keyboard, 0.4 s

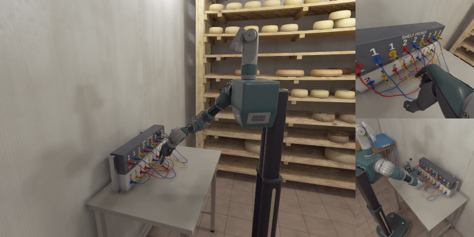R -116 574 1151, -39 91 -14, -18 7 98, 48, tips 17 5 124, 15 91 125, 6 44 74, -10 40 66, -21 39 59. Base. Camera 733, -1 27 96, 100 2 0

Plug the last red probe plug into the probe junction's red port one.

> d67 f23 w51 i4 q14 l1
